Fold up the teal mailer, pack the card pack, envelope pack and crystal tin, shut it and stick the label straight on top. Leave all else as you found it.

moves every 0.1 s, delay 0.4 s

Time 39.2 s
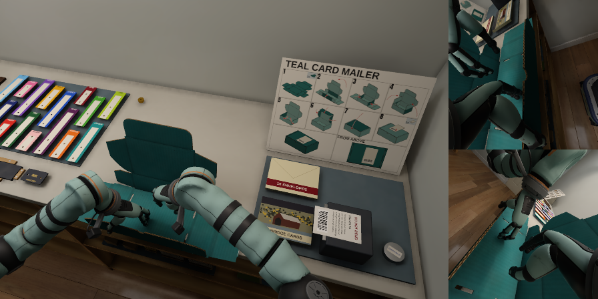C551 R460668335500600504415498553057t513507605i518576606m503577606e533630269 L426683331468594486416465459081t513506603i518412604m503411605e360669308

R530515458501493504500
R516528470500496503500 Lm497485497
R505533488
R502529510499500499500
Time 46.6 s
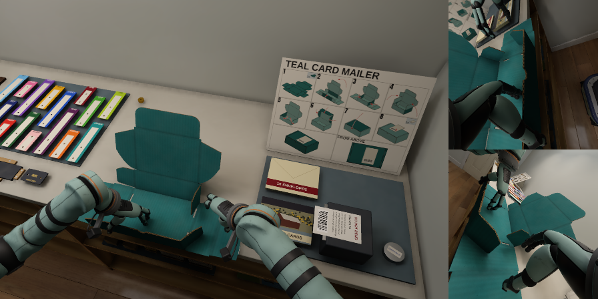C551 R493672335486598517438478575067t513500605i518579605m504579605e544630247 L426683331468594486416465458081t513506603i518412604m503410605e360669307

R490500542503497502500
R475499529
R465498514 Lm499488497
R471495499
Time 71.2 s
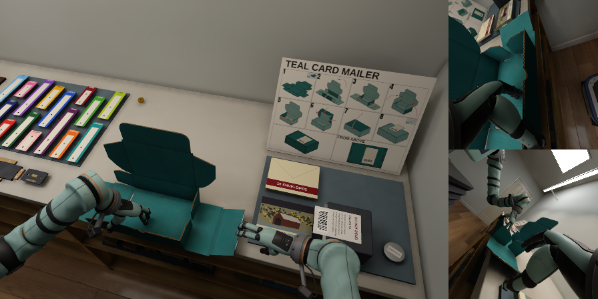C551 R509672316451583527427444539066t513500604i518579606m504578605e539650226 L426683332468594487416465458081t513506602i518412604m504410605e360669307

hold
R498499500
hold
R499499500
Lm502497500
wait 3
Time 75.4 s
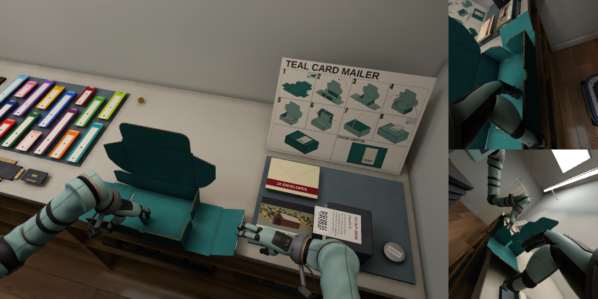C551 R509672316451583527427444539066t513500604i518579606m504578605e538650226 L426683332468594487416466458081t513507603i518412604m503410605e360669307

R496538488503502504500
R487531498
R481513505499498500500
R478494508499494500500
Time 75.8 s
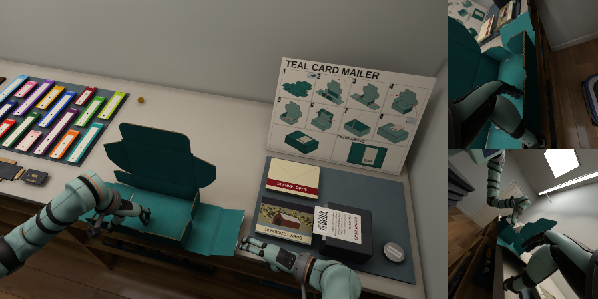C551 R510682309445577532433437539066t513500604i518579606m504578605e534656220 L426683332468594487416466458081t513507603i518412604m503410605e360669307

R481477510500489501500
R485465513501486501500
R484463516500485501500m500501500
R480466518500486500500
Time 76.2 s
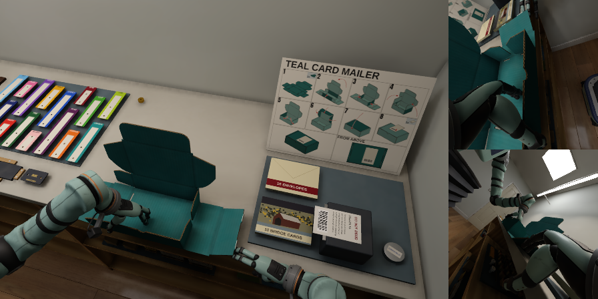C551 R504692309443575533435434537066t513500604i518579606m504578605e527665219 L426683332468594487416466458081t513507602i518412604m503410605e360670308

R476470520500489500500
R473474521500493500500
R470479522
R467483522
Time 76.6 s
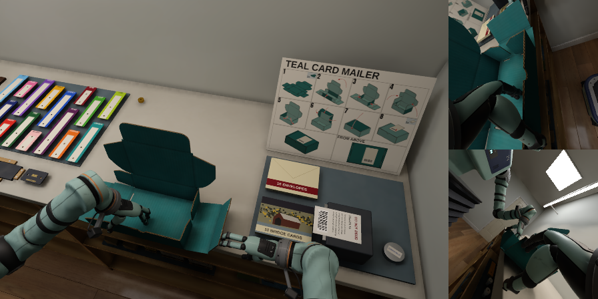C551 R497678315436574520429433523065t513500604i518579606m504578605e531660231 L426683332468594487416466458081t513507602i518412604m503410605e360670308

R466489520500502499500i500502499
R466495519500503498500
R469505517500503497500 Lm502497501
R472513514499502495500
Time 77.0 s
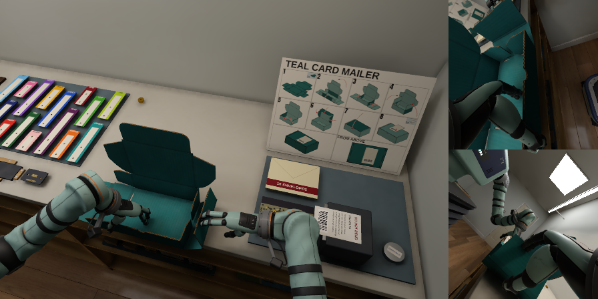C551 R483667326435575514427433516065t513500604i518577606m504579605e530658247 L426683332468594487416466458081t513507603i518412604m503410605e360670307

R480514509499501494500i500499500
R488512505499500495500
R494506502499500497500m499498500
hold
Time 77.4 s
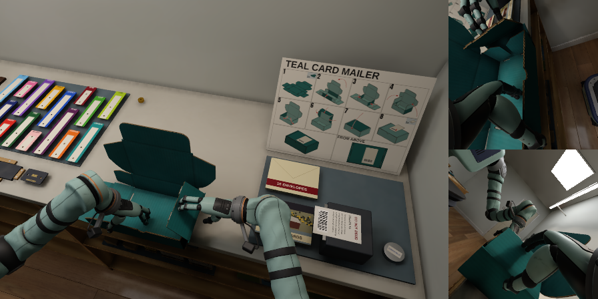C551 R470669334439578515425437519067t513500604i518579605m504579605e524660255 L426683332468594487416466458081t513507603i518412604m504410605e360670308

R500500500
Rm500498500
hold
hold
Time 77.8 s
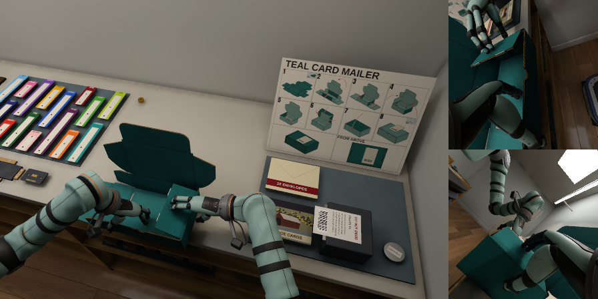C551 R467672335443581514422441520066t513500604i518578605m503580605e523660257 L426683332468594487416466458081t513507603i518412604m504410605e360670308

Rm500497500 Lm501498501
hold
Lm501498500
Rm500496500
hold
hold
Lm501498501
Rm500496501
Lt498499500
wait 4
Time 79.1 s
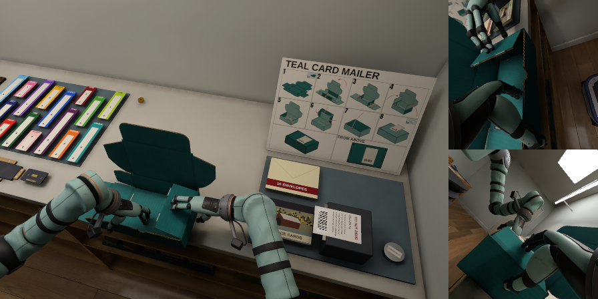C551 R467672335443581514422441520066t513500604i518578605m503579605e523660257 L426683332468594487416466458081t513507603i518412604m504410605e360669308

hold
hold
hold
Rm500497499
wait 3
Rm500498500 Lt499499500m501499502
hold
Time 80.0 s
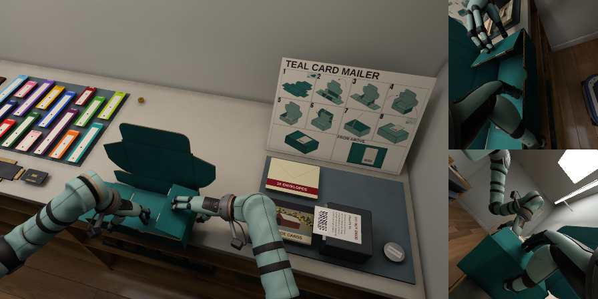C551 R467672335443581514422441520065t513500604i518578605m503578605e523660257 L426683332468594487416466458081t513507602i518412604m503410605e360670308

Rm500499500
hold
Rm500499501
hold
Lm501498500
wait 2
Rm499500500
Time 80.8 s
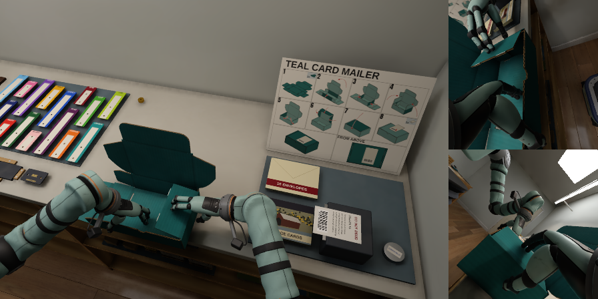C551 R467672335443581514422441520066t513500604i518578605m503578605e523660257 L426683332469594487416466458081t513506602i518412604m503410606e360670307

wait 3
Rm501500500
hold
R497501501499500496500t500506500i500493500m500495500
R493504501497500487500m500495500
R491507501496501481500t500506500i500493500m500495500
R492508501496501479500t500506500i500494500m500495500
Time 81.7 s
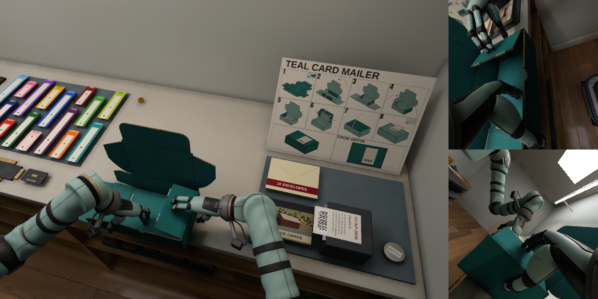C551 R467672335443581514422441520066t513500604i518578605m503578605e523660257 L426683332468594487416466458081t513506602i518412604m503410605e360670308

R494509501496500480500t500505500i500498500m500498500
R496511501496500483500t500505500m500501500
R497511500497500487500t500505500
R498509500498500491500t500504500
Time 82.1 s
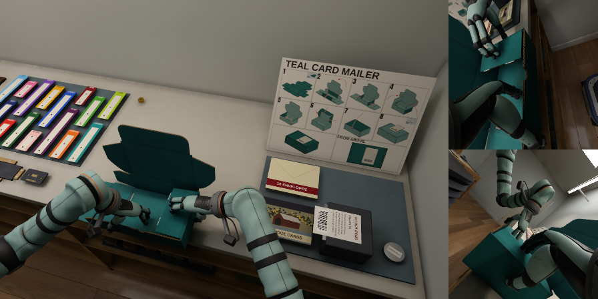C551 R465676335464593509410463524052t513507604i518570605m503573605e525654261 L426683332468594487416466458081t513506602i518412604m503410605e360670308

R499507500498500493500t500504500
R499506500499500495500t500506500i500494501m500497500
R500506500499500496500i500494500
R500505500499500497500i500493500m500497500
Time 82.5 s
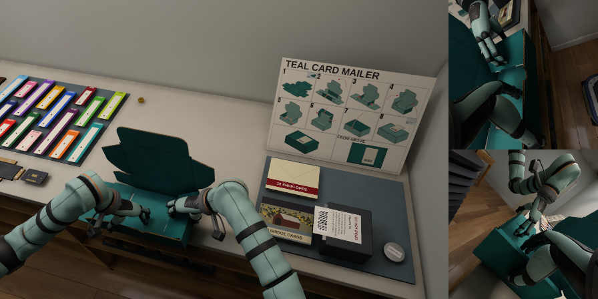C551 R464681336484599504405483525048t513512604i518571605m503574605e525650266 L426683332468594487416466458081t513506602i518412604m503410605e360670308

R500504500499500497500t501507499i500494500m500497500
R501504500t501508499i500495500m500497500
R501503500500500499500t501509499i500494500m500496500
R501502499t500510498i500494499m500496499
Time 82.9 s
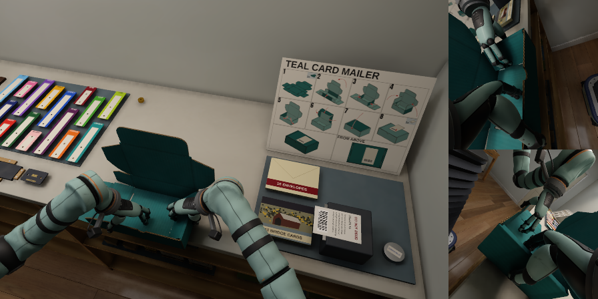C551 R465683335490599502404490525041t513515604i518566605m503571605e525649267 L426683332468594487416466458081t513506602i518412604m503410605e360670308

R502501499t500511498i500493499m500496499
R502500500501500502500t501511498i500492499m500496500
R502500500501500503500t501511498i500492499m500496500
R502499499501500504500t501511498i500491499m500496500
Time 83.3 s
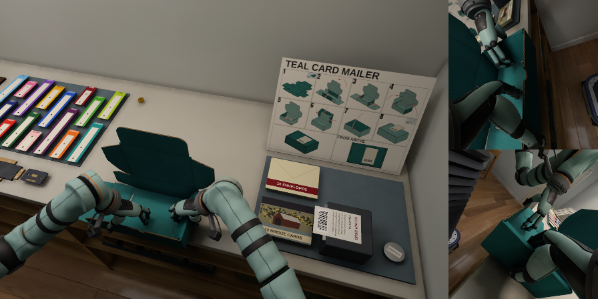C551 R466685335492600502404492525034t513519604i518563605m503568605e525649267 L426683332468594487416466458081t513506602i518412604m503410605e360670308

R501499499501500504500t501512497i499491498m500495499
R501498500501499503500t501513496i499489497m500495499
R501498500500500502500t501514496i499487496m500496499
R501497499500500502500t501514496i500486496m500496499
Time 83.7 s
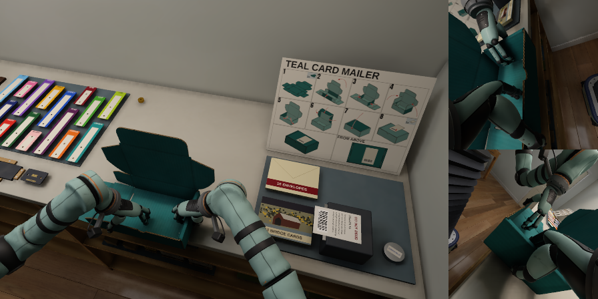C551 R467685335489599503404488526023t513525603i518559605m503562605e526650265 L426683332468594487416466458081t513506602i518412604m503410605e360670308

Rt501515495i500485495m500496499 Lm501499501
R501498500500500499500t502516495i500484495m500495499
R502498500t502517494i499483495m500495499
R502497499500500499500
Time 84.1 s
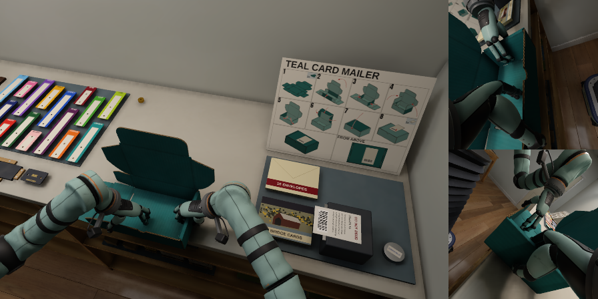C551 R467685335485599504404485525020t513527603i517559605m503560604e526651264 L426683332468594487416466458081t513506602i518412604m504410605e360670308

R503497499t501518493i499482495m500494499
R503498499t502519493i500482494m500494499
R503498499t502519492i500481493m500494498
R503497499t502519491i499481492m501494498
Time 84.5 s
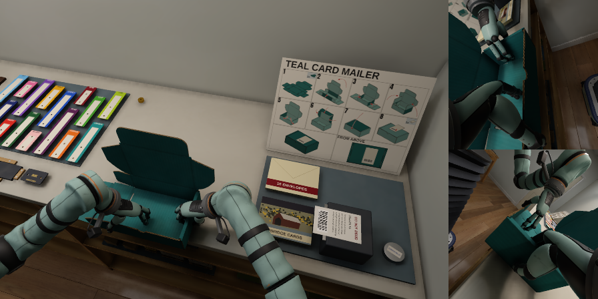C551 R468685335486599504404486525014t513530603i517556605m503557604e526651264 L426683332468594487416466458081t513506602i518412604m504410605e360670308

Rt502519491i499483493m501495499
Rt502519491
Rt502521490i499481492m500494498
Rt502522489i497479491m500493498
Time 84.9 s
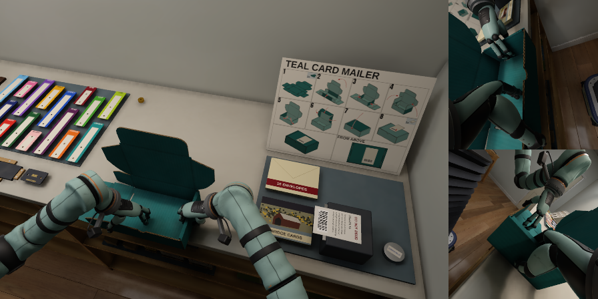C551 R469685334486599504404486525005t513534602i518551604m503552603e527651263 L426683332468594487416466458081t513506602i518412604m504410605e360670308

Rt502524488i495479490m500492497
Rt502524487i495478489 Lm500499502
Rt503525486i498477488
hold
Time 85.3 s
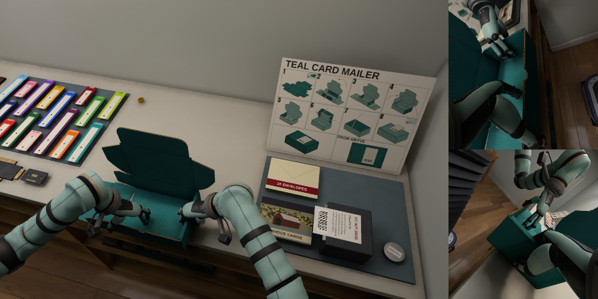C551 R469685334486599504404486525004t514535603i522550605m504552604e527651263 L426683332468594487416466458081t513506602i518412604m504410605e360670308

Rt503527485i497476488m500491496
Lm500499501
Rt503527484i498475487
hold
Lm499499500
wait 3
Lm500499501
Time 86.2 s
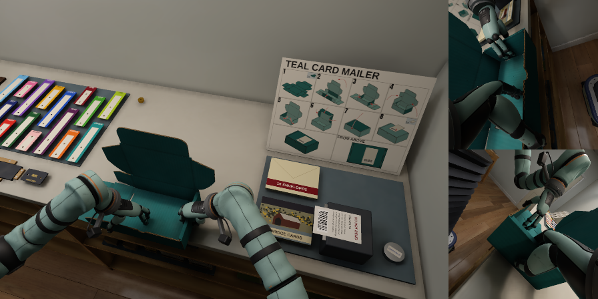C551 R469685334486599504404486525003t513535603i517550605m504551604e527651263 L426683331469594487416466458081t513506602i518412604m503410605e360670307

hold
hold
hold
Rt503526485m500490495
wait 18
Rt503525486i499475486m501490494
hold
hold
R500498501t501517492i499483492m500493497
R499498501t500504499i499496499m500498500
R498495501500500499500t499500500i499501500m500501500 Lt499500500m500499502
R497489501499501497500t499500499i498502500m500502500
R497475501498501494500t499500499i499502500m500502500
R498463500498500491500t500499499i500503500m500503500
R503465498498500489500t500494500i500504500m500505501
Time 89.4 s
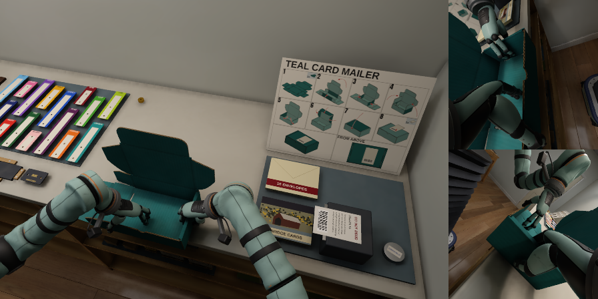C551 R469684334487599504404486525006t514533604i519550605m504551604e527650264 L426683331468594487416466458081t513506602i518412604m503410605e360670308

R509475496497500490500t500491501m499504501 Lm500498500
R508493497498500494500m499501501
R504507499499500498500
R501511500
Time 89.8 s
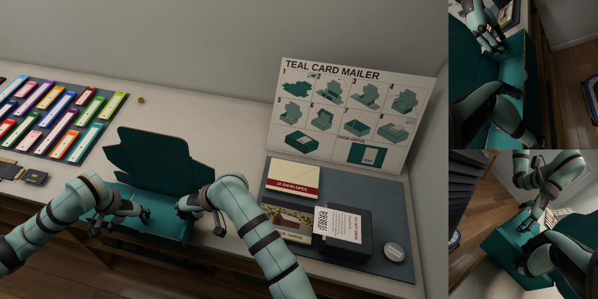C551 R469673334497600501404497526011t513531603i518554605m504554604e530639269 L426683332469594487416466458081t513507602i518412604m503411606e360670307

R501512499i500502501 Lm501499501
R502513499m500501501
Ri500504502
Ri500505502m500503502
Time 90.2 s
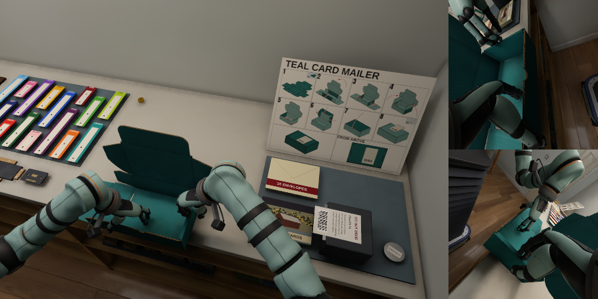C551 R472670333504600499404504526021t513522604i518555604m503556605e531637269 L426683331469594487416466458081t513507602i518412604m503410605e360670307

Ri500506503 Lm500501501
Ri500507503m501504502 Lt500499500
hold
Ri501508502m501504502
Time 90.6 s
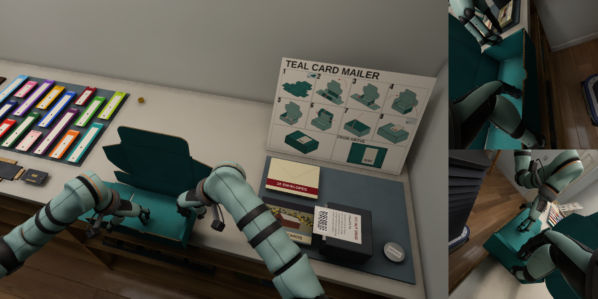C551 R472670333503600499404503527019t513522604i517553604m503555604e531637269 L425683331469594487416466458081t513507602i518412604m504409605e360670307

Rm500504502 Lm501502502
Ri501509502m500504502
Ri501509503m500505502
Ri501510503
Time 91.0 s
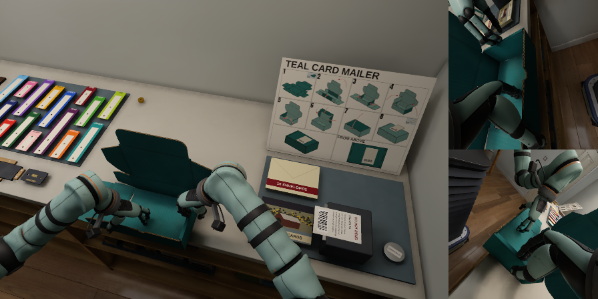C551 R472670333503600499404503527020t513522604i517554604m504555605e531637269 L425683331469594487416466458081t513506602i518412604m503409605e360670307

hold
Rm499505502
Ri501510502m499504502 Lm501502502
Ri501510502
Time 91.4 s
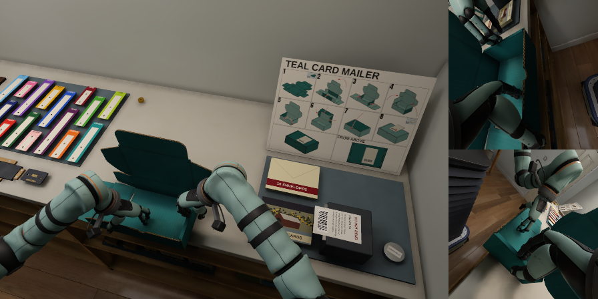C551 R472670333503600499404503527021t513522604i518554604m504556605e531637269 L426683331469594487416466458081t513506602i518412604m503409605e360670307

Ri501510502
Ri501511502
Lm501503501
hold
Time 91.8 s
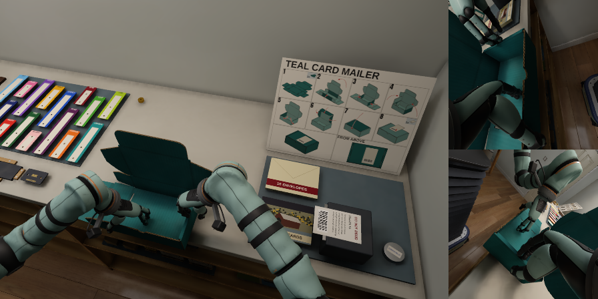C551 R472670333503600499404503527022t513522604i517555605m504557605e531637269 L426683331469594487416466458081t513506602i518412604m503410605e360670307

R501513500m499503502
Ri502511502
Ri502512502
hold
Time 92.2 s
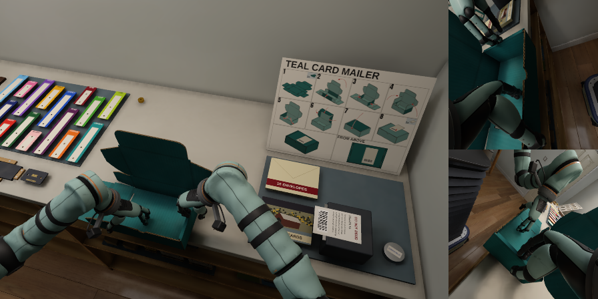C551 R472670333503600499404503527022t512522604i517556605m504557605e531637269 L426683331469594487416466458081t513506602i518412604m503410605e360670307

hold
hold
Lm501504502
Ri502513502 Lt501500500
hold
Rm499502502
Ri501513502
Lt499500500
Ri501514502
hold
hold
Rm500502502
hold
hold
Lt499499500
Ri501515501 Lm501504502
hold
Rm500501501 Lm501505503
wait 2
Ri501514502
hold
Lm501504501
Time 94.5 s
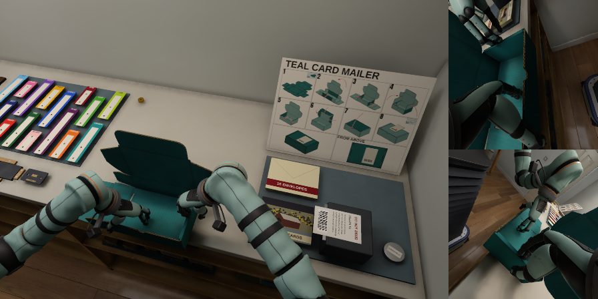C551 R472670333503600500404503526023t512522604i518557605m503558605e531637269 L426683331469594487416466458081t513506602i518412604m503410606e360670307

Rm500500502
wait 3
Rm500500502
Ri500514503
hold
Ri500515502m500500502
hold
Rm500499501
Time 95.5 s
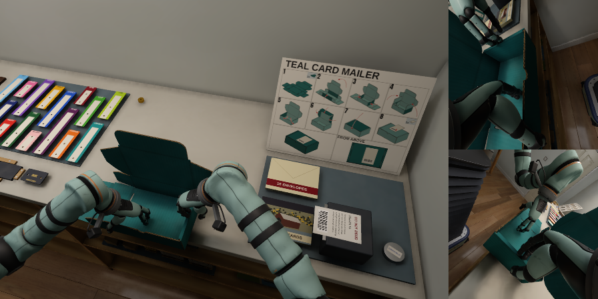C551 R472670333503600500404503526022t512522604i518556605m503557605e531637269 L426683331469594487416466458081t513506602i518412604m503410605e360670307

hold
Lm501505501
hold
hold
Rm501499500
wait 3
Ri500515501
Rm500499500 Lm502505502
hold
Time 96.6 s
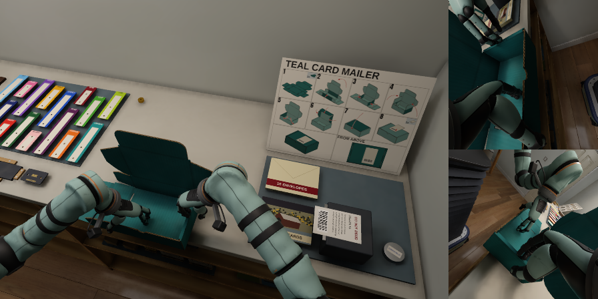C551 R472670333503600499404503526022t512522604i518557605m504557605e531637269 L426683331468594487416466458081t513506602i518412604m503410605e360670307

Ri500515501
Lm501505503
hold
hold
Rm500498501
hold
Ri500515502
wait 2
Lm501505501
hold
Rm499498502
Ri501515503
R501511500t500496500i501519502m499503502 L498507498t499493504i500503501m501506501
R501506500t500491501i501526500m500510502 L497499496t499493503i500505501m500510501
R500499501t500486500i501533496m500518500 L496488495497502502500t499494502i500505501m500511501e491485516
R494488502500500499500t500483500i500525495m500522501 L494469497499506497500t499500500i500502500m500504500e484475525
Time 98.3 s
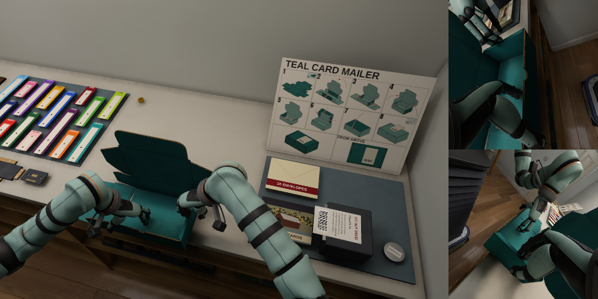C551 R472670333503600499404503526023t512522604i517557605m503557605e531637269 L426683331468594487416466458081t513506602i518412604m503410605e360670307

R485479503502501500500t500481500i499507499m500529499 L488454497501512492500t500503499i500499499m500503499e480475522
R471484506504503501500t500481499i499502501 L474459496502516488500i500497498e474492503
R459495509506504502500t500486498i500500501m500511499 L460472495502519484500e468511482
R460507510506503502500 L445489496502521480500t500501500i500497498e463529460
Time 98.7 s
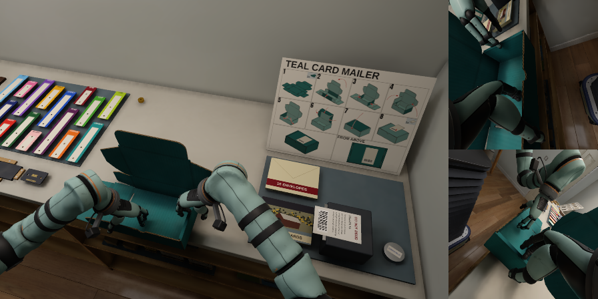C551 R472669334504600499404504526052t512512605i518584605m503567606e531635270 L425679331468594487415465460068t513501605i518419607m504420606e356664314

R467516509505503502500m501500500 L437503496502522478500t500493501i500496499m500502500e465535446
R480531506503502502500m500499500 L442514492501520481500t501477501i500506501m500507500e473531444
R493542502 L454522488501515486500t500497500i500497498m500499500e483523449
R500541499 L474526488500509493500i500496498e495518461
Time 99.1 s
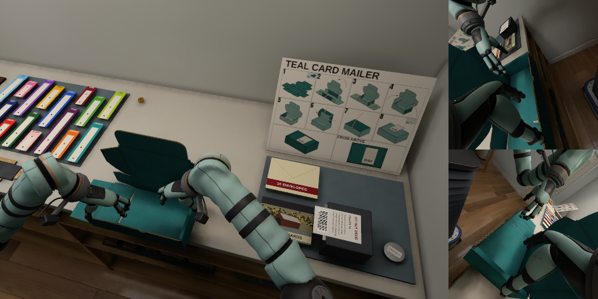C551 R459665338502600505405501530081t512491604i518590604m503590605e524637277 L412663331487599497403487482070t513504604i518421607m504422605e343667308

R501534498 L492527491i500493498e507514473
R501525499501500500500 L501524498i500495498
R500515499 L504520506500500501500i500496498
R500507499 L508513519500498501500i500496498
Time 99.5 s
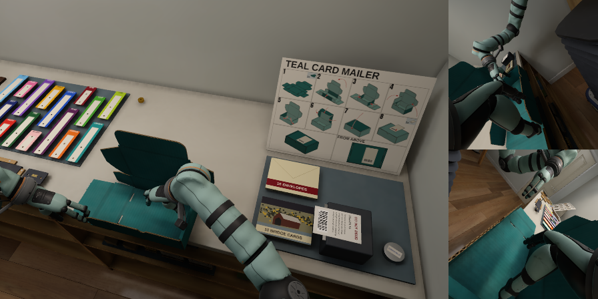C551 R451679341501600508405498532081t512489603i518590604m503590605e519647275 L390670329513599500401513507056t513493605i517423608m504424605e335679286

R500505499 L515506530500496502500t500488500i500499500m500504500e527499519
Rt501501500 L525503528500491504500t501476499i500507501m500508500e532499518
Rt502502501m501500501 L535501520500485506500t501473497i500512501m499509499e527499513
Rm501501501 L541498507500480507500t500511500i501497498m499495500e515499509
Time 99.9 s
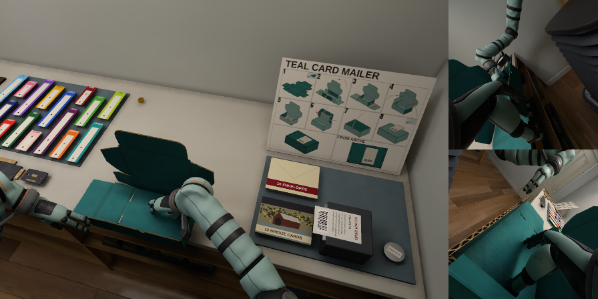C551 R452688341500600509405497532081t512488603i518590604m503590605e518651274 L391680330514599499401514508066t513500605i517421607m504421605e341682283

Rt502503501 L541496496500478507500i501494497m499491500e505498507
Rt502503501m501501501 L532496489500483504500m500489501e505500502
Rt502503501 L521497486500490502500m500496500
L514498486500494500500i500497499m500501500
